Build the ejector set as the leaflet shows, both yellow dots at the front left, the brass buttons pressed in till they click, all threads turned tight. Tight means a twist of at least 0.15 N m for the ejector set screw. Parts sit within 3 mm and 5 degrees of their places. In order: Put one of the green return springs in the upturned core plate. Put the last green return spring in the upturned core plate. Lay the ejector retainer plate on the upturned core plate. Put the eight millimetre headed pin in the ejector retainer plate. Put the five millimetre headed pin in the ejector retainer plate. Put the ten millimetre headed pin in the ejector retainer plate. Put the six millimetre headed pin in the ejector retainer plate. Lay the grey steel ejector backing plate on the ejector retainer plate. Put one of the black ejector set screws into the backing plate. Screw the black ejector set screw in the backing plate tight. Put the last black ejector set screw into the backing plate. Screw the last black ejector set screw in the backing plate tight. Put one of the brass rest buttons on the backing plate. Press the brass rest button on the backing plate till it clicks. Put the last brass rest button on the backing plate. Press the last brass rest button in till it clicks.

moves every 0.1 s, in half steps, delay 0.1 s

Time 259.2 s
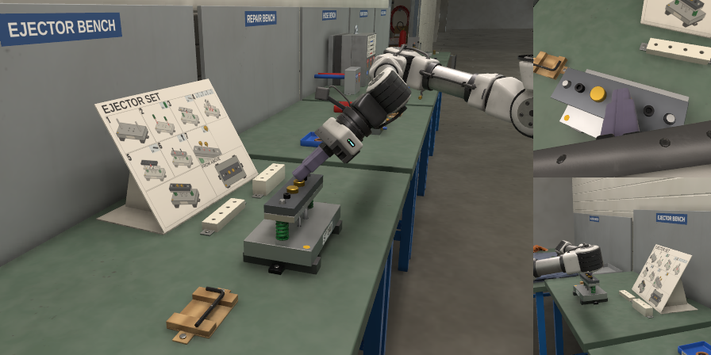C519 R514579464426566488484500599000e584538558

hold
hold
hold
hold
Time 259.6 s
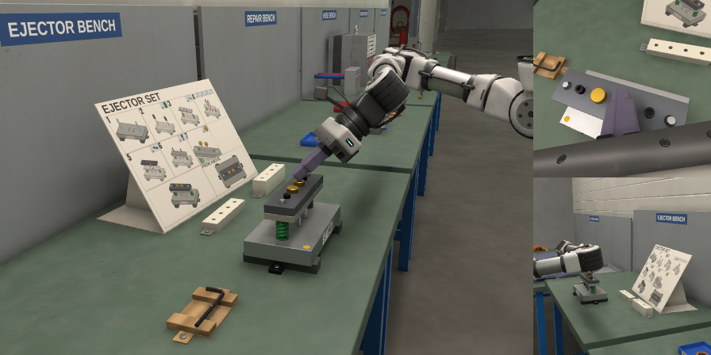C519 R513579464426566488484500599000e584538558

R500494500
R500484500
R500484500
hold
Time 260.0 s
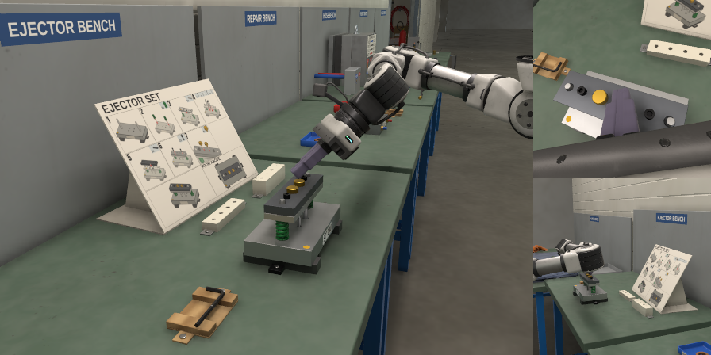C519 R513577464426567488484500599000e584537558

hold
hold
R500500500500500500530
hold
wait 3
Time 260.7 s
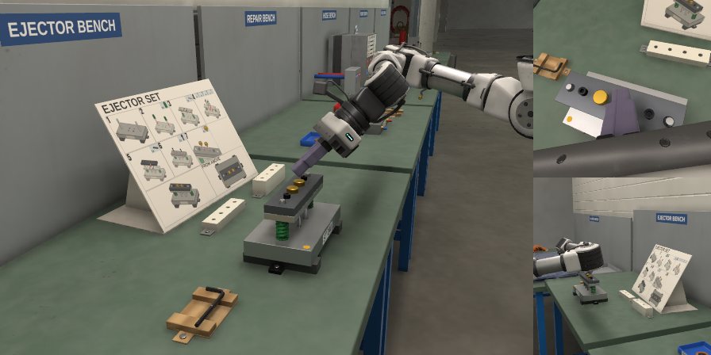C519 R513576464426567488484500599000e584536558

hold
hold
hold
R500492500
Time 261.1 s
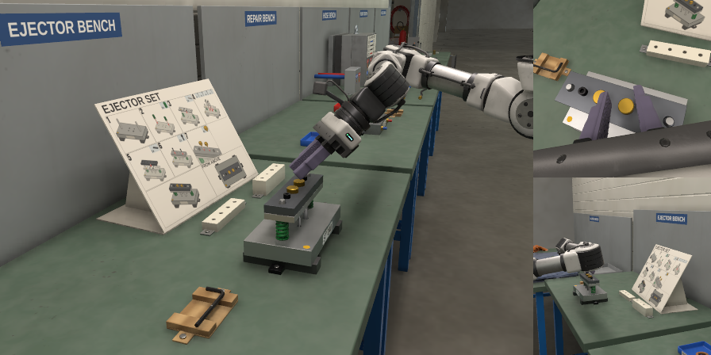C519 R513576464426567488484500599030e584536558

R501478502
R507458503
R514438503
R520426501
